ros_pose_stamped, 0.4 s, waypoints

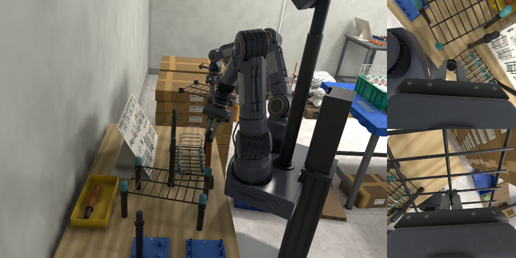R 504 -391 255, 0 0 -100, 2 -100 0, 6. L 278 94 278, 6 35 -94, 98 -19 -1, 20. Base. Camera -199 1197 910, 40 -80 -45, -87 -48 8
right_pose: {position: {x: 0.5036, y: -0.3909, z: 0.2548}, orientation: {x: -1.000, y: -0.009, z: -0.001, w: 0.001}}
right_gripper: {position: 0.0058}
left_pose: {position: {x: 0.2778, y: 0.0939, z: 0.2779}, orientation: {x: -0.760, y: -0.625, z: -0.135, w: 0.117}}
left_gripper: {position: 0.0203}
base: {forward: 0.0000, left: 0.0000, turn_left: 0.000}

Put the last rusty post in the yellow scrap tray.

right_pose: {position: {x: 0.5034, y: -0.3908, z: 0.2568}, orientation: {x: -1.000, y: -0.009, z: -0.001, w: 0.001}}
right_gripper: {position: 0.0000}
left_pose: {position: {x: 0.3483, y: 0.2138, z: 0.3239}, orientation: {x: -0.704, y: -0.707, z: -0.046, w: 0.049}}
left_gripper: {position: 0.0000}
